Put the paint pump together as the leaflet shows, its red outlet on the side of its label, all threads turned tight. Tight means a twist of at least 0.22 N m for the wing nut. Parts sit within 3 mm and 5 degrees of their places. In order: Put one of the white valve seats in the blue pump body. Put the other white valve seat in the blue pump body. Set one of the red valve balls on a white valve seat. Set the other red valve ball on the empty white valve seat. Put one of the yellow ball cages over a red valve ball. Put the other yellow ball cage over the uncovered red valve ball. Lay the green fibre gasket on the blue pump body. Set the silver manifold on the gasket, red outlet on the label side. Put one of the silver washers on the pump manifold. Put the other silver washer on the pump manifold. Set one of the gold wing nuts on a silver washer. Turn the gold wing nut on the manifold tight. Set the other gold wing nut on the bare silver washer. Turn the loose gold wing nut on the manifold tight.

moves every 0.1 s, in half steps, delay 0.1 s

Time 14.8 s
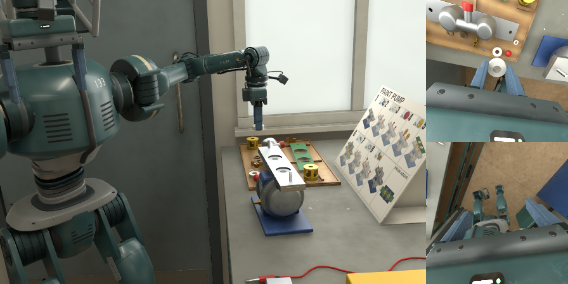C518 R423534438500600501430500429110e351496419 L525595572501600500502500400035e471554623

L514478380498494500500e598498438
L514480380498494500500
L514478380500494500500
L512480382500496500500
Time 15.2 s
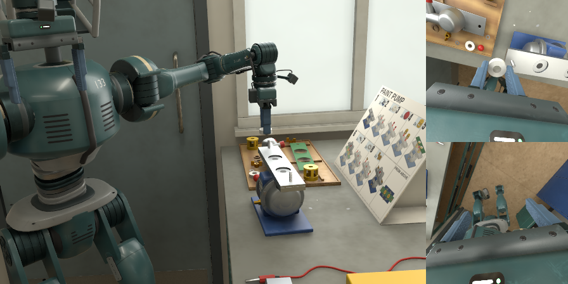C518 R423535437500600501430500429110e351496419 L528590546500600500506500400035e492553610

L511484390500496500500
L510508419
L505530453e517500470
L502536482e503500494
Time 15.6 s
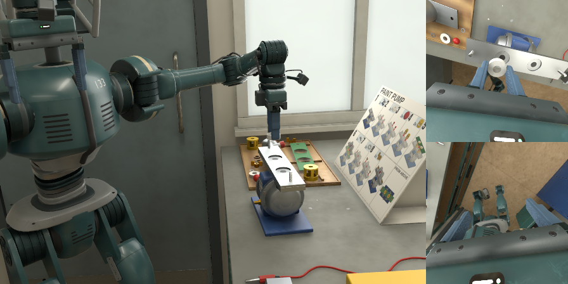C518 R423535437500600501430500429110e351496419 L530588524500600501509501400035e507553592

L502526496e496500504
L500514500
hold
hold
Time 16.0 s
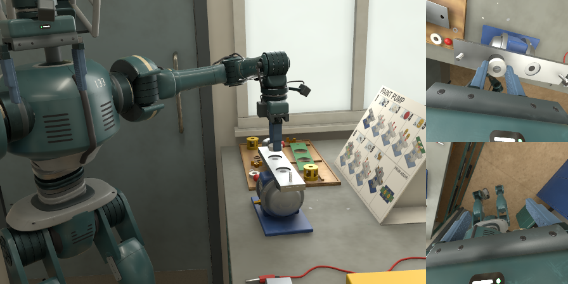C518 R423535438500600501430500429110e351496419 L530594521500600500509500400035e508553591

L498516502
L498530504
L500532504
L500526502
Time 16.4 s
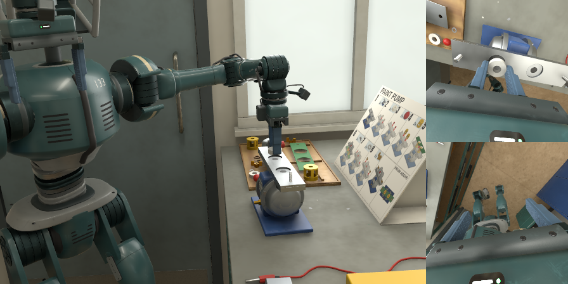C518 R423535437500600501430500429110e351496419 L530596521500600500509500400035e507554592

L500516500
hold
L500500500500498500500
hold
